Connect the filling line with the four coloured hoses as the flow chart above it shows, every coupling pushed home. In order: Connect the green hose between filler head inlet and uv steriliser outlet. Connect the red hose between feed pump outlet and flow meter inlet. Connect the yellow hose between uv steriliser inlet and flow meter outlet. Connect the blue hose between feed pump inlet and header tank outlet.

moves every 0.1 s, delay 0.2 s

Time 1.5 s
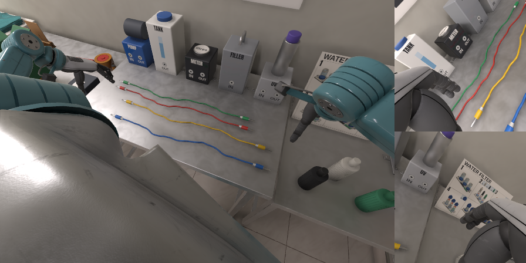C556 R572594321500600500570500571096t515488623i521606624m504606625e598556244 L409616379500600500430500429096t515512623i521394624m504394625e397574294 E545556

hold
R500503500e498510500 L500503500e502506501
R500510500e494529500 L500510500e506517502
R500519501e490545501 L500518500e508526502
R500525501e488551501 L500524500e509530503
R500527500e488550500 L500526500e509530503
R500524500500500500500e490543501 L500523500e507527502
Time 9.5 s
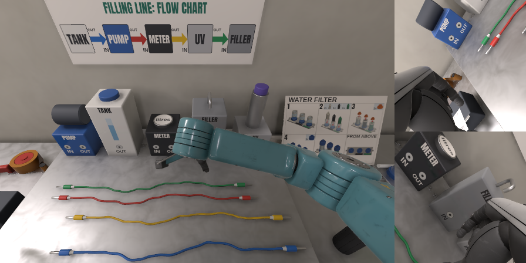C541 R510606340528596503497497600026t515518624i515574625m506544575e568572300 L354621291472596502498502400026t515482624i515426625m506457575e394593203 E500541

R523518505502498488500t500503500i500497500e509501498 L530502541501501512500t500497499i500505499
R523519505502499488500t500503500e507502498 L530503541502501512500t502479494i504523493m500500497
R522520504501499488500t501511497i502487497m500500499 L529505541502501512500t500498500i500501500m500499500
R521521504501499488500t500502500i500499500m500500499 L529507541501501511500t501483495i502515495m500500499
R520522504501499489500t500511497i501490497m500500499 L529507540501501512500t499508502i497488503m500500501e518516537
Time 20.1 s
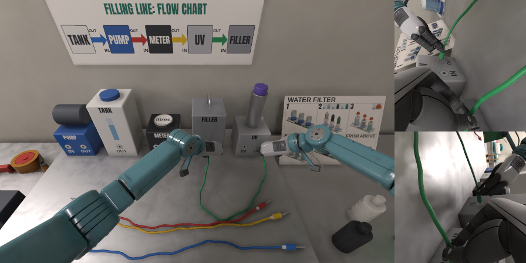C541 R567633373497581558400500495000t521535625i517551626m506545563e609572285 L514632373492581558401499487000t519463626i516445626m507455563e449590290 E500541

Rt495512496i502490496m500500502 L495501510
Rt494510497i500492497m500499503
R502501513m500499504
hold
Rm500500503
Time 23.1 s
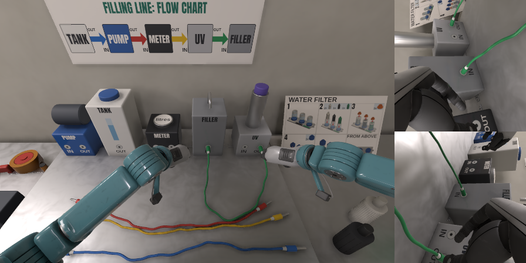C541 R567617350525576561407500537013t515527625i515566625m506544574e627562265 L479616349464575555417500445013t515473624i515433625m506456574e423602272 E500541

R499508468503515499500e501511488 L453509475502484502500
R499510469503515499500 L453511475503484502500
R500511470503515499500 L454512475503484502500
R499514470503515500500 L454513476502484502500
R499515471503515500500 L454514476502484502500
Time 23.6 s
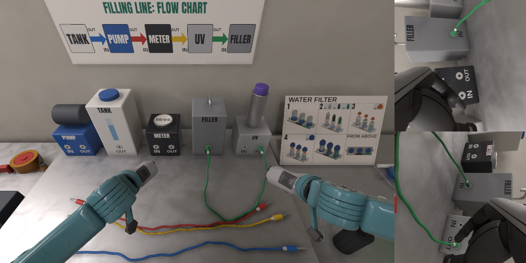C541 R568621333542572555421499562013t515527625i515566625m506544574e629569257 L453621335448572546436502423013t515473624i515433625m506456574e410605254 E500541

R500517473503515499500 L456515477503484501500
R499518475503514499500 L459516479503485501500
R499518481502512499500 L467517483502488501500
R500516488501509499500 L476517488501491501500
R500511494501505499500 L487512494500495501500
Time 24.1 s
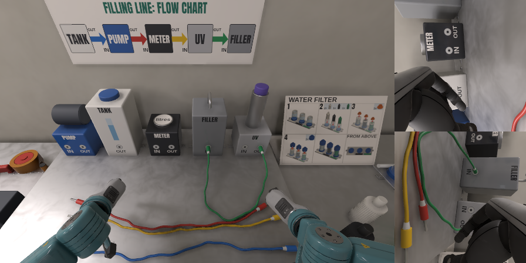C541 R568629318556569546440495580013t515527625i515566625m506544574e624581253 L430628323435569533459505409013t515473624i515433625m506456574e400604236 E500541

L495505498
hold
hold
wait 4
L501500500 B501502500
B504513500
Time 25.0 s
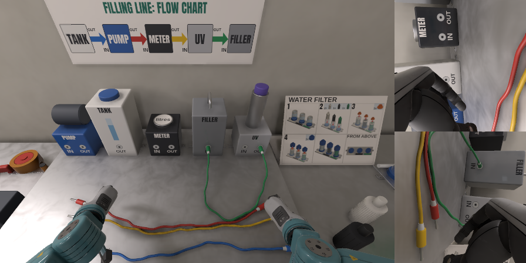C541 R568633316559568543445494583013t515527625i515566625m506544574e621586252 L425632320433568529465505407013t515473624i515433625m506456574e399603231 E500541

B509527500
B513536500
B513535500
B509524499
B503509499
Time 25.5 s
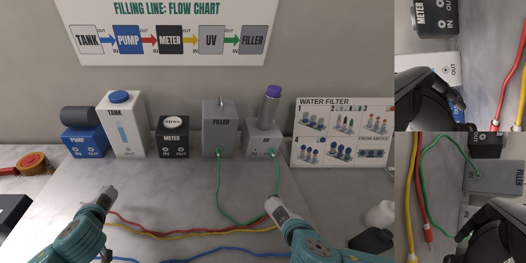C541 R568632316559568543445495583013t515527625i515566625m506544574e624586251 L426632320433568529465505407013t515473624i515433625m506456574e402603230 E500541

hold
hold
hold
R499500500
hold
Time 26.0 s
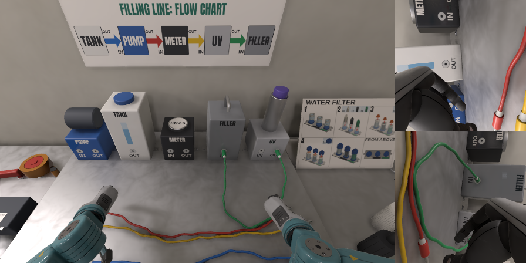C541 R568633316559568543445494583013t515527625i515566625m506544574e621586252 L425632320433568529465505407013t515473624i515433625m506456574e399603231 E500541

L500500500
hold
hold
hold
R501506498t500502500 L499508499
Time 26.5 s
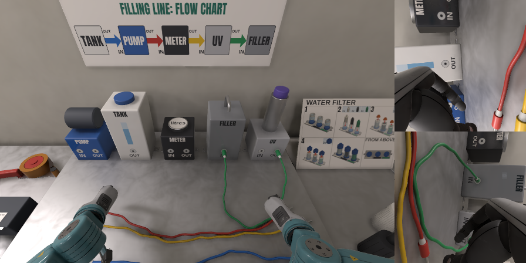C541 R568633316559568543445495583013t515527625i515566625m506544574e621586252 L425632320433568529465505407013t515473624i515433625m506456574e399603231 E500541

R501512496500501500500t500503499i500499500 L498516499
R500517496t501507498i501495499m500500498 L499521499
R500518498500501500500t500501500i500500501m500500501 L499522500
R500517499t500504499i500497499m500500499 L500521500
R500515500t500506499i500494499m500500497 L500518500t500497500i500503500
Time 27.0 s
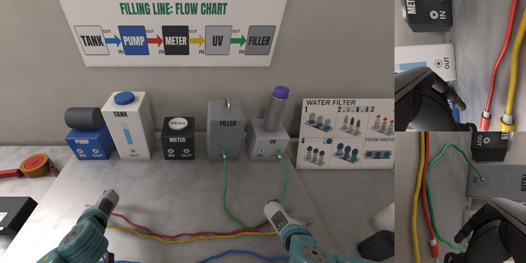C541 R569637314560568543446495584009t515530624i515565625m506544574e620587250 L425638320433568529465505406013t515473624i515433625m506456574e400604230 E500541

R500511500t500498501i499500500m500500501 L500514500t500495500i500505500
R500509500t500498501i500501501 L500510499t500495500i500505500
R499508501t499501501i500498501 L500505500t500496500i500505500
R498507502 Lt500496500i500505500
R498505503t500505500i501495500 L500501500t501495500i501505500
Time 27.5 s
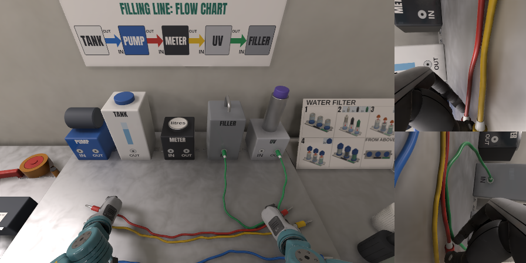C541 R569645314560568542446495584007t515532624i515563625m507544574e618590249 L425647320433568529465505407006t514468624i515438626m506456574e402605228 E500541

R498503503t500505500i501494500 Li501506500
R499502502t500504500i501495500 Lt502495500i501506500
R499502501t500504500i501495500 Lt501495500i501507500
R501501499t501504499i501496499m500500499 Lt501496499i501506498
R502501497t501508497i502492497m500500497 L500501500500500500500t502490497i502511496m500500498
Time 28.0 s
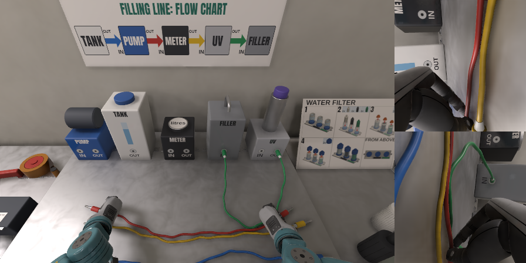C541 R568646316560568543446494584000t515537625i516556626m507544575e617591250 L425647320433568529465505407000t514464625i516443627m506456574e402605228 E500541

R504501494t501509497i502491497 Lt502485496i502515495m500500497
R504501493499500500500i501491497m500500497 L499501500t502484495i502514495m500500497
R503502495t500503499i500495498m500500499 Lm500500497
R502502498t500496500i499502499m500500502 Lm500500497
R501503499t500491500i499507499m500500503 Lm500500497
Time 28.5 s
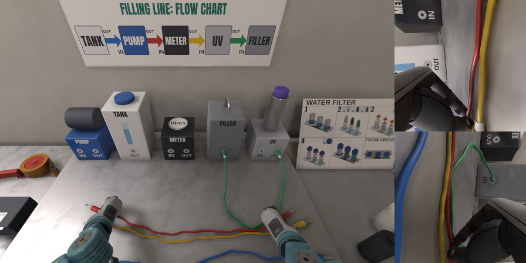C541 R569646314560568543446495584000t515539624i516556626m507544571e618590249 L425647320433568529465505407000t514464625i516447626m506456571e402605228 E500541

Rt500491500i499508499
R500502500i499508500 Lm500500497
Rt501496500i500504500
Rt501504501i500497501
Rt501504501i500497501 Lm500500497
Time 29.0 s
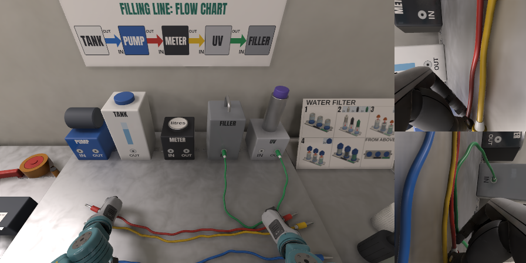C541 R569647313560568542446495584008t514531624i515563625m507544574e618590248 L425647320433568529465505407000t514465625i516447626m506456568e402605228 E500541

Ri500496500
R500501501t502506500i501494500
Rt502506500i501494500 Lm500499498
Rt502506500i501494500
Rt501507499i500497499
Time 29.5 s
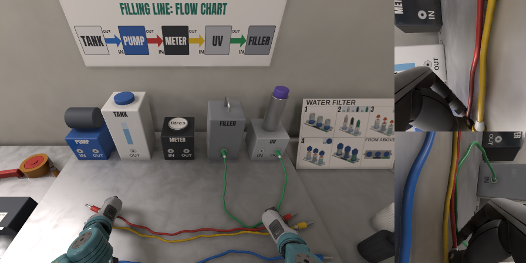C541 R569647313560568542446495584003t513534625i516560626m507544574e618590248 L425647320433568529465505407000t514465625i516447626m506456564e402605228 E500541

Rt502506498i501493498
Rt502511497i502488497m500500498
Rt503513495i503485495m500500497
Rm500500497
Rt502514496i502486495m500500497
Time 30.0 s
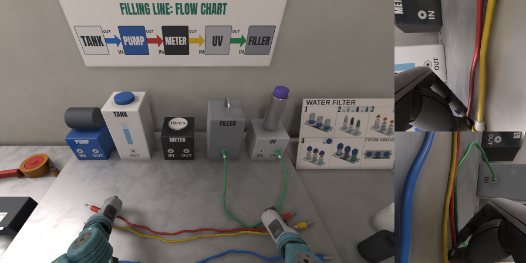C541 R569647313560568542446495584000t514538625i516557626m507544573e618590248 L425647320433568529465505407000t514465625i516447626m506455563e402605228 E500541

Rm500500497
hold
Rm500500497
hold
Rm500500497
hold
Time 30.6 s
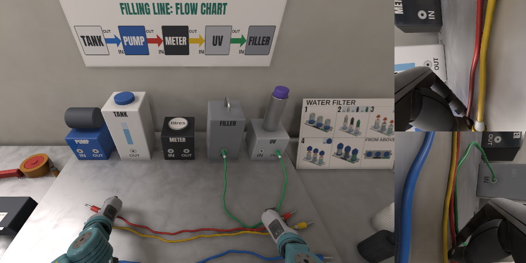C541 R569647313560568542446495584000t514538625i516557626m507544568e618590248 L425647320433568529465505407000t514465625i516447626m506455563e402605228 E500541

Rm500500497
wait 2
R500495507500499500500m500501498 L499497503500501500500
R498488514499497500500 L499493506500503500500
R494479522499494500500t502512496i502487496 L499488510499508500500t502486496i502511496
R489474526499491500500t502508497i502490497e504487518 L498485511498512500500t501489497i501508497
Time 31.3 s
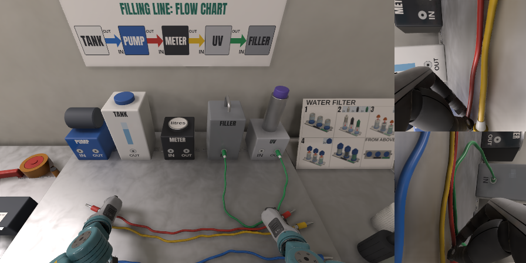C541 R569646315559568543445495584000t514538625i516557626m507545563e618590249 L425646321433568530464505407000t514465625i516447626m506455563e402605228 E500541

R480472529499488501500t502507498i502491498m500499502e500488523 L496482513498514499500t501490498i501507498m500501502
R471472530498487501500m500499503 L496480515498516499500m500501503
R464475527498486500500t502509497i501491497 L495480516498517499500m500501503
R459479524498486500500t501510497m500500502 L493480517498517499500t502489497m500500502
R456483521498486501500 L491481516498516499500
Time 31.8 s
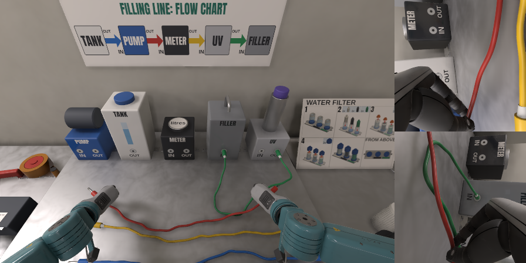C541 R560634328551570550432496574000t514536625i517556627m507544564e618585259 L424638327441570541445503416000t514465626i516447626m506456564e391597233 E500541

R453486519498486501500m500500501 L490481516498516500500
R451489516498486500500e474500530 L488483516498517500500
R449492514498486500500e473498530 L486484516498517499500t502489497i502509497m500500501
R449494513498486501500 L483487515497517499500
R451496511498486501500 L481489514497517499500t502488497i502510497m501500500
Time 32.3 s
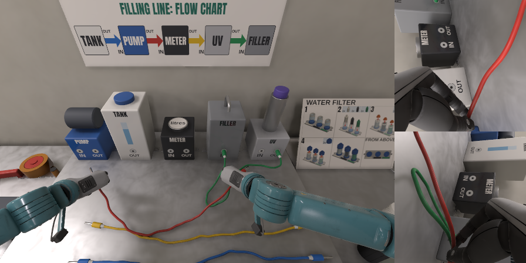C541 R533624340536572560415499552000t514537625i516556626m507544566e607586274 L419628337458572555421500439000t514465626i516446626m506456566e378579240 E500541

R457498509498488501500t502510497i501490497 L482493513498514499500i501508498m500500499
R464500507498490501500t502511497i502489497m500500499 L484496510498512499500t501489497
R467500506498491501500t502509498i501491498 L485499509498511499500e497480510
R468501506499491500500 L484501509498510499500m500500501
R468502506499491500500m500500501 L485503509499510500500
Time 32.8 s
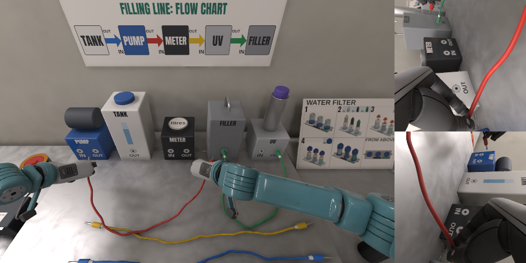C541 R510623345521575563405500532000t514537625i516556627m507544566e592585285 L410623344474575561407499462000t514465626i517446626m506456566e371561246 E500541

R469504506499491501500t502511497 L487505508499510500500
R464505507498490501500 L487507511499512499500
R457508509498488500500 L486512513498515499500
R456511511498489500500t502512497i502491497 L488515513498514499500
R462514512499492501500t502513497i502490497m500500499 L492515511499510499500
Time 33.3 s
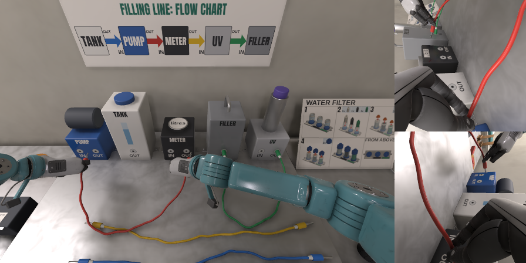C541 R493625348511576564402500518000t514536626i516555626m507544567e579584292 L403626349485576563402499478000t514465626i517446626m506456567e373562250 E500541

R473515512500495501500t502514496i502489496 L496513509500506500500
R484515511t502514496i502487496m500500498 L498510507
R493510507t502515495i502485495m500501498 L499506505
R498505503t502513496i502486496m500501498
Rt502510497i501490497m500500499
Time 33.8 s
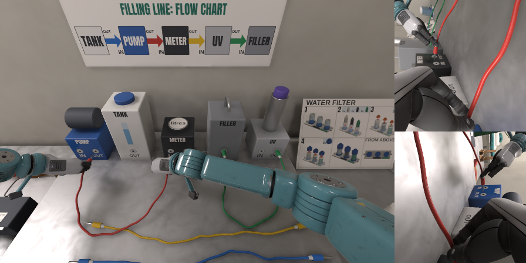C541 R475633355503577564400500505000t514538626i517556627m507544565e563582295 L400633354497577564400500494000t514465626i517446626m506456567e379571258 E500541

Ri501491497m500499501
Rm500499502
hold
Rm500500502
hold
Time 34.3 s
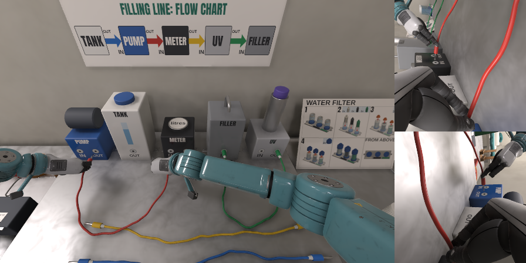C541 R475634355503577564400500505000t514536626i517554626m507544565e561582295 L400633355496577564400500494000t514465626i517446626m506456567e379571259 E500541

L499500500
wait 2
R500500500499500500500
R500500503496500500500 L501501503500502500500
R499499507494501500500 L501501506501504500500
R499498509 L501500508
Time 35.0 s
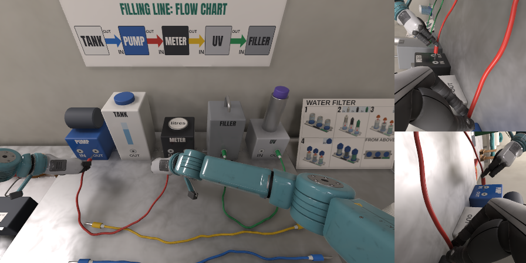C541 R475634355503577563400500505000t514536626i517554626m507544567e562582295 L399633355496577564400500494000t514465626i517446626m506456567e379571259 E500541

R499499507498500500500 L500500507
R500499508 L500499508
R500500509 L500500508
hold
L500500502
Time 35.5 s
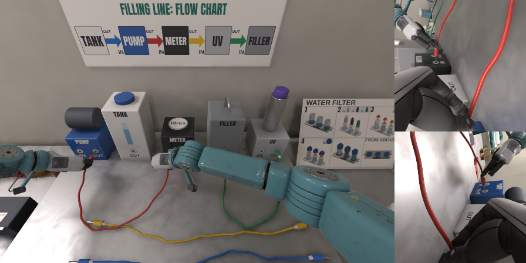C541 R475633359503581559400500506000t514536626i517554626m507544567e558578297 L400633358498576565400500497000t514465626i517446626m506456567e382573263 E500541

R500499500
hold
hold
R500500505t502516495i502489496m500500499 L500500506t501486496i501512496m500500499
R501500510t502517495i502488496m500500498 L499500511t502485495i502513495m500500498
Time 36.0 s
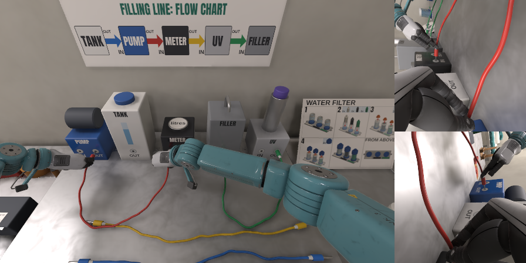C541 R475633360503581559400500506000t514536626i517554626m507544567e558578297 L400633360498576564400500497000t514465626i517446626m506456567e383573264 E500541

R501500512m500500497e494492504 L500499513t502484495m500500497
R502501514t501519494i501486495 L500498514t502482494i502515494
R504501516t502522493i502484494m500501498 L501500513t502479493i502517493m500499498
R504500514t502524492i503482493 L500498514t502477492i502519492
R505500516t502526491i503480492 L500498516t503474491i504521491
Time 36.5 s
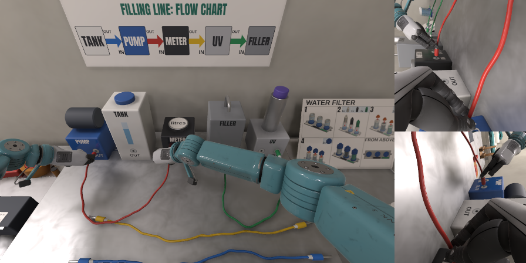C541 R475633364503581558400500506000t515536626i517553626m507544564e555575299 L400633364499577564400500498000t515465626i518447626m506456564e386574269 E500541

R506502517t501528489i503478490 L500499518t502472490i504523490
R506503517t500530489i504477490 L500499517t502472490i503525489
R506504515t498526491i503483493 L501499513
R506504515t497520493i501488495m500500501 L500499511t502472489
Rt496515496i500493498m500499502 L499499512
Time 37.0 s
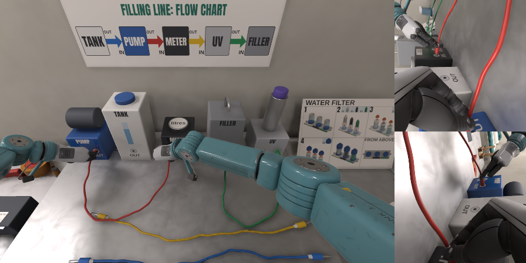C541 R474632367502582558400499505000t519536626i517550625m507545563e553574300 L400633368499577564400500498000t515464626i517447626m506455563e389574274 E500541

R506505515t496516496i501494498m500499504
hold
Rm500499504
hold
hold
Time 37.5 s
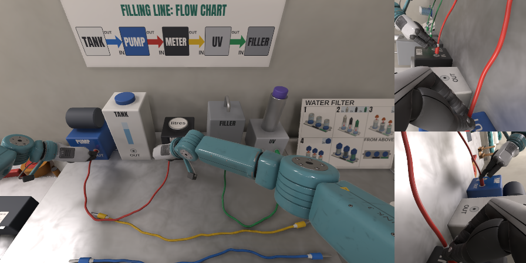C541 R474632368502582558400500505000t521535627i517548624m507544567e552574301 L400633368499577563400500498000t515464626i517447626m506455563e390574275 E500541

R505505505 L501499514
R503505498 L501499516
R501505497 L501499516
L500501514
Rt500512496 L500501513t496475491i504520491
Lt495480493i502515494
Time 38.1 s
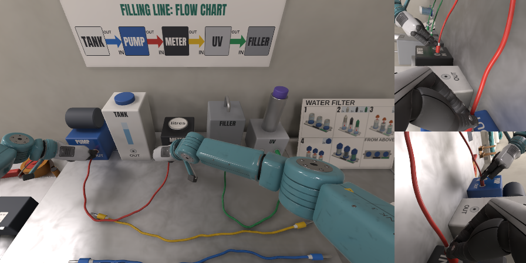C541 R475632366503581559400500506000t516540626i517549625m507543569e555575300 L400632368499577563400500498000t521464626i517448626m506455563e390574276 E500541

Lt495486496i502510497m500501502
Lm500501504
L500501513t495485495i502511496
Lt495483495i501512496
R499504501 Lt495482494i501513495
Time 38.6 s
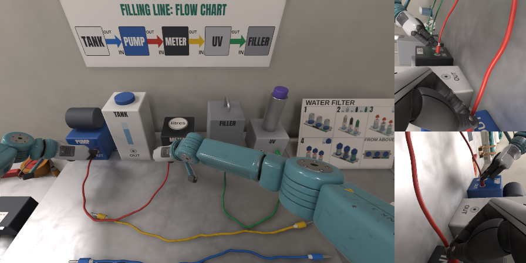C541 R475632366503581559400500506000t515539626i517549625m507543569e555575300 L400632369499578563400500498000t521465626i518448626m506456566e390574276 E500541

R499504499 Lt496481494i502514495
R500505498t500511497i501495498m500500501 Lt496479493i502515494
Rt500502499i499503500m500500503
Rt500491499i498513501m500500504
Rt500488498i498517500m500500504
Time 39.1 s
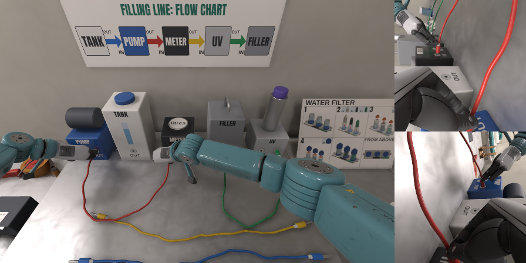C541 R475632365503581559400500506000t515540626i517550625m507543569e555575300 L400632369499578563400500498000t520465626i517449626m506456567e390574276 E500541

Ri498517499 Lt497478493i503516494m500500499
Ri499509499 Lt497477492i503517493
Ri500503500 Lt497476491i504518492m500500498
Lt496479493i502515494
Lt496485496i501509497m500501500
